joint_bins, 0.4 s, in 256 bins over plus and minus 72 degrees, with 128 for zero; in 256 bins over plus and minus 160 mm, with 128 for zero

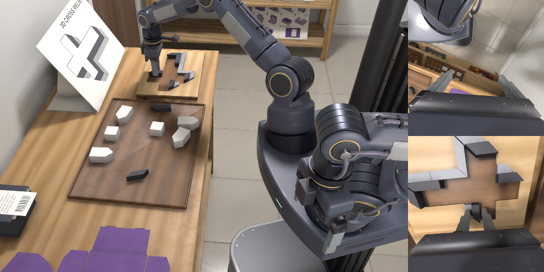R joints 50 45 -6 58 -9 61 -30, 387 -665 40, 0 0 -100, 35 94 0, 26. L joints -34 -26 -17 120 -27 92 20, 230 278 296, 0 0 -100, 0 100 0, 110. Torso joints 463. Base. Camera 534 646 930, -18 -70 -69, -97 26 -1

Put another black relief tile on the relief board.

121 120 127 138 126 128 132 68 128 128 128 128 128 128 128 255 128 128 128 128
